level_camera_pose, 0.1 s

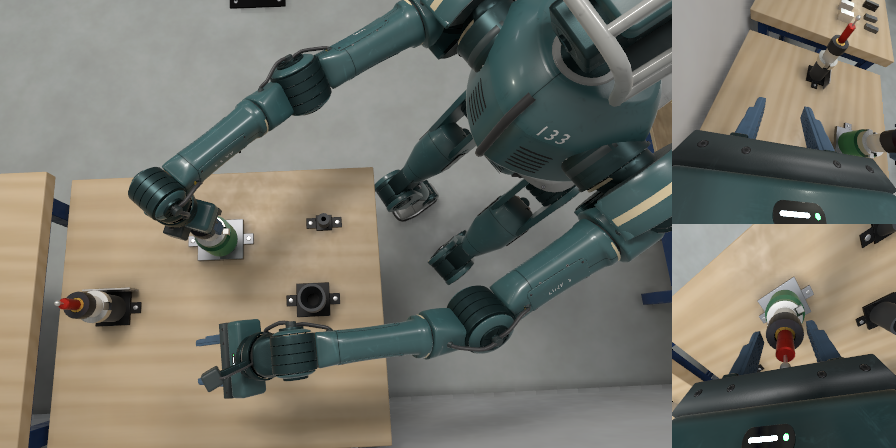R -259 839 199, 1 100 2, 97 0 -26, 60. L -219 790 -48, -76 64 -9, -13 -1 99, 50. Base. Camera 999, 0 97 23, 100 0 0
R435710300501600502597500474060 L445698238424564491487499599050 B500500500

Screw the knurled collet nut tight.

R435709300501600502599499514060
